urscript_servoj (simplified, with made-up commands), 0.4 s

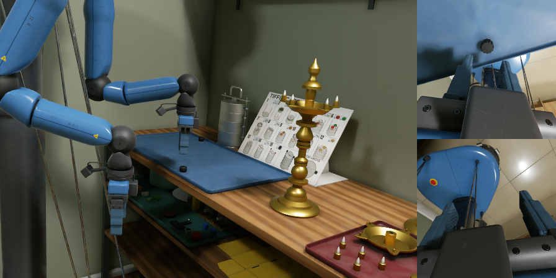R joints 0 -36 111 0 -74 0, 190 -216 815, 0 0 -100, 0 -100 0, 94. L joints -15 -8 112 0 -104 15, 371 135 927, 0 0 -100, 0 -100 0, 41. Torso joints 809. Base. Camera 281 -1242 1308, 12 96 -24, 99 -11 8
right: servoj([-0.0021, -0.6365, 1.9340, -0.0044, -1.2999, 0.0036])
right: rq_move(0)
left: servoj([-0.2688, -0.1439, 1.9586, -0.0002, -1.8141, 0.2699])
left: rq_move(144)
set_torso([0.809])
set_base([0.000, 0.000, 0.0000])

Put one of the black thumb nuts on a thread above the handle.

left: servoj([-0.2665, -0.1450, 1.9242, 0.0041, -1.7774, 0.2680])
set_base([0.000, 0.000, -0.0001])
